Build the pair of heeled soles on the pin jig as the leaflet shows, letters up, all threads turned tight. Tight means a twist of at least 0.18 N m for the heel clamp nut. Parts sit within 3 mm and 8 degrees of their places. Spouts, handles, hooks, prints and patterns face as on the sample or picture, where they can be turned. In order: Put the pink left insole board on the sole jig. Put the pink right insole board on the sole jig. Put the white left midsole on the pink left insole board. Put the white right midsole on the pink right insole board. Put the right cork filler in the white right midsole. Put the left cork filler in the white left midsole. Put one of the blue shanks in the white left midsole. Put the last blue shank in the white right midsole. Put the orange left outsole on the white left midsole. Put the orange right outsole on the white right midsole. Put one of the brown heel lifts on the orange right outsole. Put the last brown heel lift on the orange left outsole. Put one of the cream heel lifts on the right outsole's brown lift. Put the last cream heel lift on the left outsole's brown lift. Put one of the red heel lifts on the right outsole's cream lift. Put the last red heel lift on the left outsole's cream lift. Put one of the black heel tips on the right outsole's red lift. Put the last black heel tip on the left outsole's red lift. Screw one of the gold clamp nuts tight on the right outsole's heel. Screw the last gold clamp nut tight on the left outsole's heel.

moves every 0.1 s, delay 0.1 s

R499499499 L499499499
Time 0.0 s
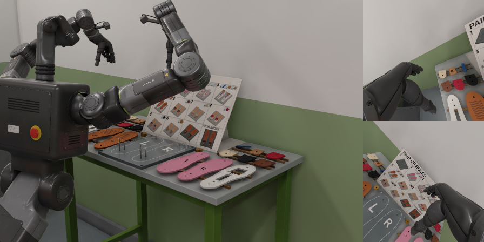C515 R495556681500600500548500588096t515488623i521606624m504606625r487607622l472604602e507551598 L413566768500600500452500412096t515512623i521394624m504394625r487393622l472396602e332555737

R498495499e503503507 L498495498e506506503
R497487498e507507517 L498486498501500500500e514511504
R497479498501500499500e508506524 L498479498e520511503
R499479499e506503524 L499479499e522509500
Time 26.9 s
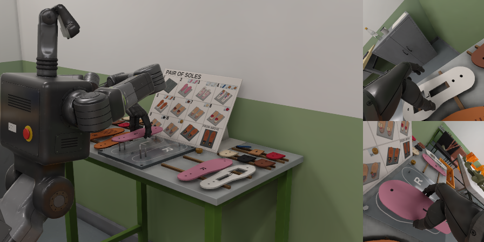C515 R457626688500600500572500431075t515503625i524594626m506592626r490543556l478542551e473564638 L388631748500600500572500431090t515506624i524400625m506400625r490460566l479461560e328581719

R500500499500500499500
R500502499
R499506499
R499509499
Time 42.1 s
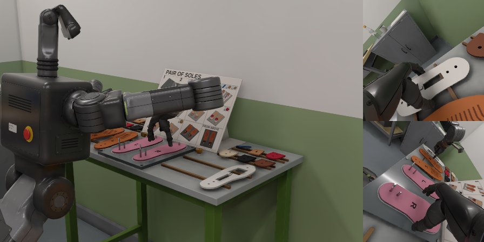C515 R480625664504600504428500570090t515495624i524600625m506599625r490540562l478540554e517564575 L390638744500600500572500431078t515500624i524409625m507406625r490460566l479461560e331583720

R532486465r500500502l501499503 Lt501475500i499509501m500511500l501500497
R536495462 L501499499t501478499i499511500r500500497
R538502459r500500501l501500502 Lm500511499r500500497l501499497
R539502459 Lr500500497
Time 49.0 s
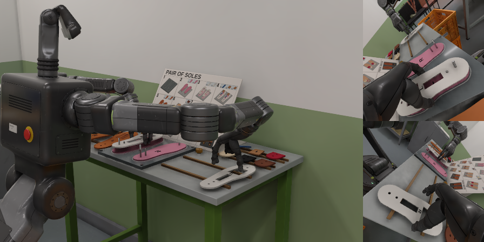C515 R537629604501600501428500570090t515494624i524600626m506599625r490540566l479539559e510572529 L457634687499600499428500569074t516497624i524409625m507407625r490457556l478458551e366583723

L498507500
hold
hold
hold
R499507500499499501500t500502500m500499500 Lt499489500i500505500m500505500
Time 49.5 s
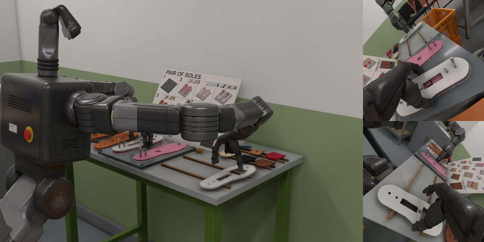C515 R537629604501600501428500570090t515494624i524600626m506599625r490540566l479539559e510572529 L457636687499600499428500569074t516497624i524409625m507407625r490457556l478458551e366584723

R500514500t500508501i500497500m500496500r500500499l500501500 Lt501500500i500501500m500501500
R500519501t500502500i500498500m500498500r501500500l500501501 Lt500501500i500499500m500499500
R499517501t500505500i500498500m500497500r500500499 Lt500501500i500498500m500498500
R499513500t500497500m500501500r500500501 Lt500501500i500498500m500498500
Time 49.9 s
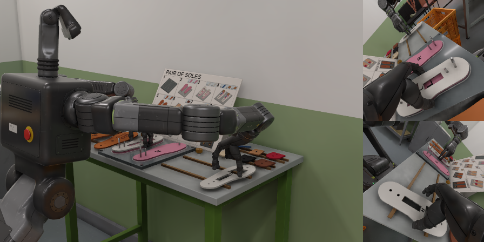C515 R538635604500600500428500569083t515499625i524597626m506597625r490540566l479539559e511573531 L457636687499600499428500569078t516500624i524408625m507406625r490457556l478458551e366584723

R499508500t500501500i500498500m500497500 L499498499t500502500i500497500m500497500
Rt500504500i500496500m500495500 L499493499t500505500i500496500m500496500r500500503l501501503e500493500
R498500500t500503500i500496500 L499485500500499499500t499495500i500503500m500503500r501502510l501503509
Rt500503500i500496500m500495500 L497472504500498499500i500505500m500510500
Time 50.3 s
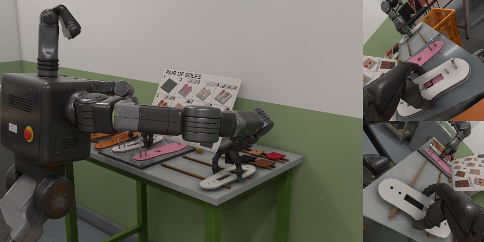C515 R538638604500600500428500569078t515500625i523594626m506594625r490540566l479539560e512574532 L457633687500600499427500569084t516502624i524405625m507402625r490458560l478460554e366581723

Rt500498500i500496500m500500501 L495464509500495500500t499494500m500511500
Ri500496500m500501500 L491465520501490500500t500495500i500505500m500505500
Ri500496500m500501500 L487474530500485500500i500502500
Rt500505500i500499500m500498499r500500499 L482488542500480500500t500490500i499505500m500503500r499500499l500500499e469491501
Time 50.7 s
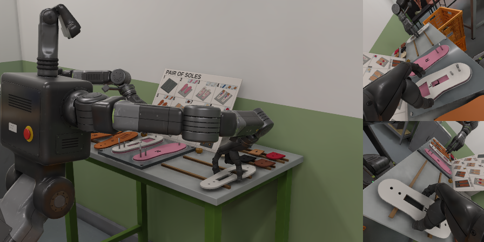C515 R538638604500600500428500569079t515498624i523590626m506594626r490540566l479539560e511574532 L455622692500600500421500562069t515495624i524411625m507412625r491459566l479461560e363577724

Rt500514501i500497500m500494500r500500497l500500498 L479496550500476500500t500499500i500501500m500501500r499500500l501500500e464493500
Rt501522500i500493500m500490499 L478501554500473500500t500492500i500505500m500505500r500500499l500500499
Rt501521500i499490500r500500497l501500497 L478502554500473500500t500503500i500501500m499500500r500500501l500500501
Rt501521500i499488500m500488499r500500497 L479501555501473500500
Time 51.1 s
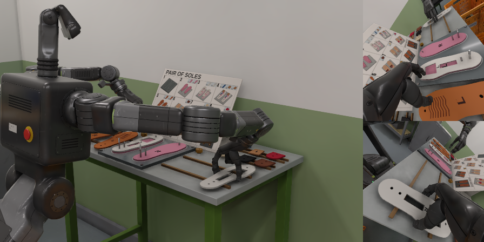C515 R538638604500600500428500569074t515502625i524590625m506593625r490540564l479540558e512574532 L447621712500600499405500532059t515489624i524415625m507415625r490459565l479461559e349575724

R499498499r500500497l501500498 L480502555501473500500i500499500m500498500
R499493500r500500497l500500498 L485502556501472500500i500499500e485497497
R497485502r500500497l500500498 L489502557500472500500e492496498
R492476508 L495501558500472500500e501496500
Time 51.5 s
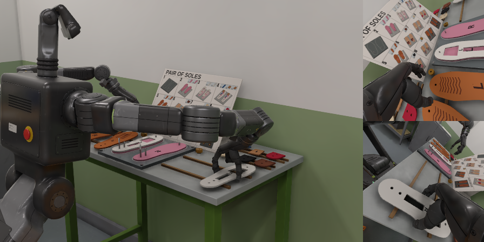C515 R538637604500600500428500569074t515502625i524590625m506592625r490540561l479540555e511574531 L440622734500600500400500495063t515492624i524414625m506414625r490459566l478461560e340574723

R484471515r500501497l500501498 L500502557501472500500e510498502
R474476526 L507502556501472500500e521498504
R465483535 L512500556501473500500
R460490540r500501499l500501498e506491516 L515501555501473500500
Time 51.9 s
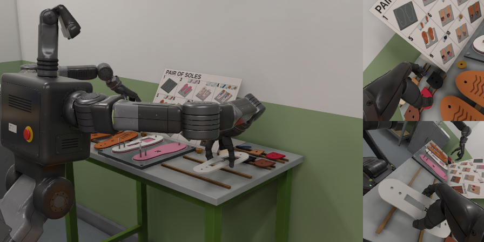C515 R530627612500600500428500569074t515502625i524590625m506592625r490541558l479541553e512572532 L441623757500600499410500457064t515492624i524414625m506414625r490459566l478461560e343573723

R459492541 L516502552501474500500
R459493541 L515505544501478500500
R459494540r499501499 L512509535501482500500
R459493540e508494531 L507511521501489500500
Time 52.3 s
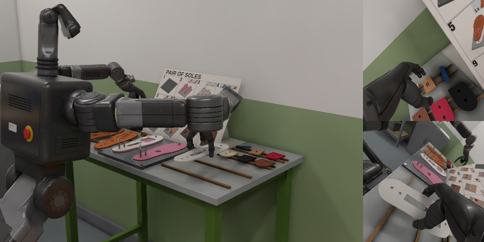C515 R514625628500600499428501569074t515502625i524590625m506592625r490542557l478541551e514569539 L447624777500600499429500430064t515492624i524414625m506413625r490459566l478461560e358573724

R459493540e507491533 L503512510501495500500
R459492540e506491536 L501508502
R458492540e504489540 L500502500
R459493541e503491541
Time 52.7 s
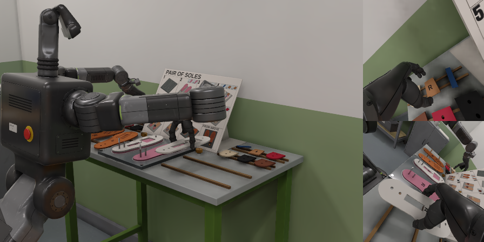C515 R498622645500600499428501569074t515502625i524590625m506592625r490542556l478541551e517566552 L449628782500600500434500425064t515492624i524414625m506413625r490459566l478461560e364575724

R460493540e500489545 L500499499
R463496537e498492544
R467495534e496491539
R475501523
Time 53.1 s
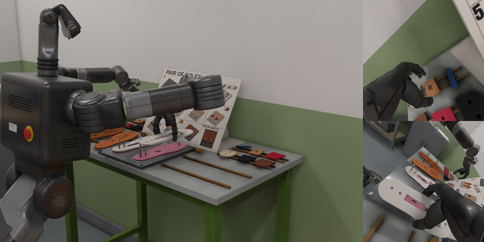C515 R482620662500600499427501569074t515502625i524590625m506592625r490542556l478541551e517561573 L449629782500600500434500425064t515492624i524414625m506413625r490459566l478461560e364575724

R485504513
R494503505
hold
hold
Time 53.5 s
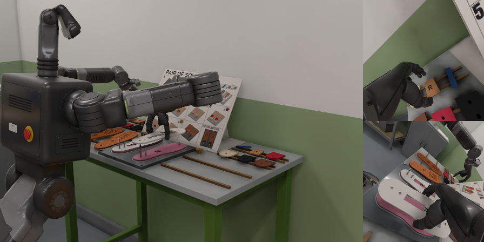C515 R478622666500600499428500569074t515502625i524590625m506592625r490542556l478541551e516561578 L449629782500600500434500425064t515492624i524414625m506413625r490459566l478461560e364575724

hold
hold
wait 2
R501500497 L501498498
hold
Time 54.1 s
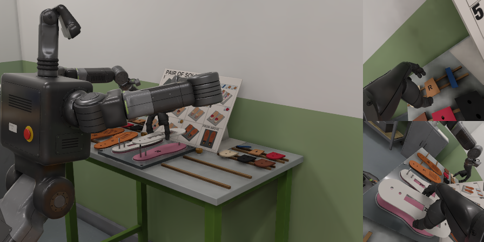C515 R478622666500600500428500569074t515502625i524590625m506592625r490542556l478541551e516561578 L449629782500600500434500425064t515492624i524414625m506413625r490459566l478461560e364575724

hold
L500498498500499500500
hold
hold
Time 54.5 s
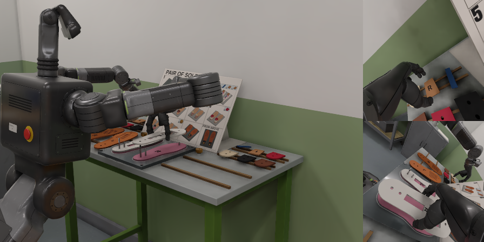C515 R478622666500600500428500569074t515502625i524590625m506592625r490542556l478541551e517561577 L449628782500600500434500425064t515492624i524414625m506413625r490459566l478461560e364575724

R500501500
R500503500
R500503500
R500502499
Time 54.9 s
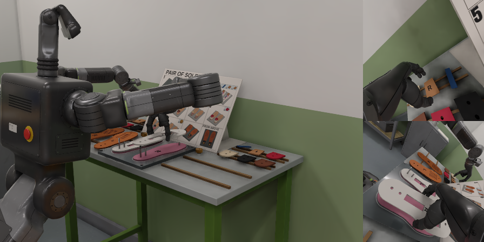C515 R478623666500600500428500569074t515502625i524590625m506592625r490542556l478541551e517561578 L449628781500600500434500424064t515492624i524414625m506413625r490459566l478461560e364575724

R499503499
R499505499
R499505499
R500505499
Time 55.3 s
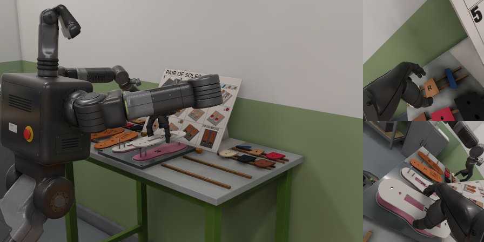C515 R478625666500600500428500569074t515502625i524590625m506592625r490542556l478541551e517562578 L449628781500600500434500425064t515492624i524414625m506413625r490459566l478461560e364575724

R500503499
hold
hold
R500500499500501499500
R500502499
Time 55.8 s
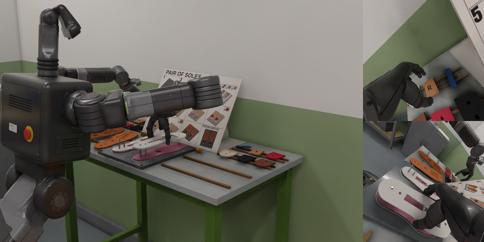C515 R478626666500600500428500569074t515502625i524590625m506592625r490542556l478541551e517563578 L449628781500600500434500424064t515492624i524414625m506413625r490459566l478461560e364575724

R499506499
R499510499
R500514499
R500516499e500507504
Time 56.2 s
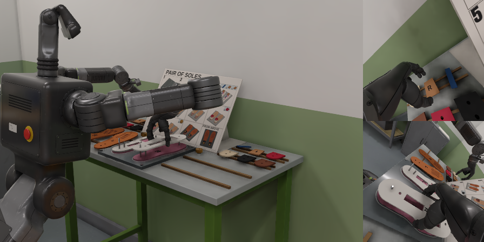C515 R478629666501600499428501570074t515502625i524590625m506592625r490542556l478541551e517564578 L449628781500600500434500424064t515492624i524414625m506413625r490459566l478461560e364575724

R500515498e500505503
R500513499
R500507499
hold
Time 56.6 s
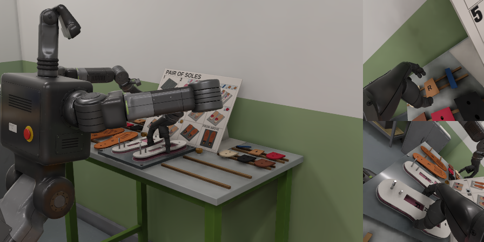C515 R478635666501600499428501570074t515502625i524589625m506592625r490542556l478541551e517566579 L449629781500600500434500424064t515492624i524414625m506413625r490459566l478461560e364575724

hold
hold
Rt500511500i500495500m500495500 L499507500t500498500i500501500m500501500l501500499
Rt500501500i500499500m500499500 L499514502500501500500t500493500i500503500m500503500r500500499
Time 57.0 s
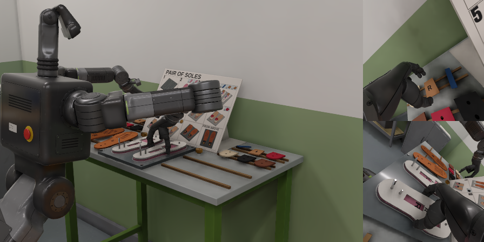C515 R478636666501600500428501570074t515502625i524589625m506592625r490542556l478541551e517567579 L449629782500600500434500424064t515492624i524414625m506413625r490459566l478461560e364575724

Rt500499500i500501500m500501500 L499520501t500498500i500501500m500501500r500501500
Rt500499500i500502500m500502500 L499518500t500494500i500503500m500503500r500500499l500500499
Rt500499500i500503500m500503500 L499514499t500502500i500501500m500501500r500500501l500500501
R499498499t500498500i500503500m500503500 L499508500t500498500i500503500m500503500
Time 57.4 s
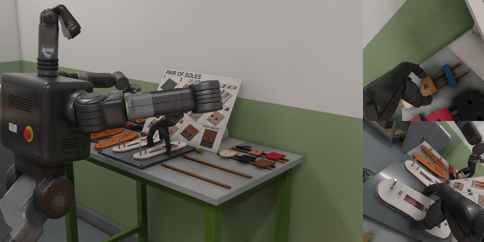C515 R478636666501600500428501570078t515499624i524592625m506593625r490542556l478541551e517567579 L449637782500600500434500425056t515487624i524417625m506416625r490460566l479461559e365579724

R499493499t500497500i500503500m500505500 Lt500496500i500505500m500505500l500500501
R500485499t500503500i500496500m500497500r500498510l501498508 L500499499m500505500
R504473498500502500500t500505500i500494500m500495500 Lt500496500i500505500m500505500r500500499
R509464496500504500500t500510500e499482490 Lt500498500i500501500m500501500l500500499
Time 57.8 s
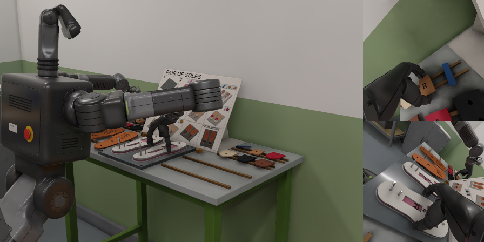C515 R478632666501600500428501570079t515499624i524592625m506595625r490540561l479540555e517566579 L449638782500600500434500425052t515486624i524420625m506420625r490460567l479461560e365580724

R519466492500509500500t500505500i500496500m500495500 Lt500493499i500502499m500502499r500500498l500500498
R530474489500514500500t500505500m500495500 Lt501488499i499504500m500504499r500500497l501500497
R543487485500519500500t500503500i500497500m500497500 Li499505500m500505499r500500497
R551496482500522500500t500502500i500499500m500498500 Lt501488499i499507500m500506499r500500497l501499497
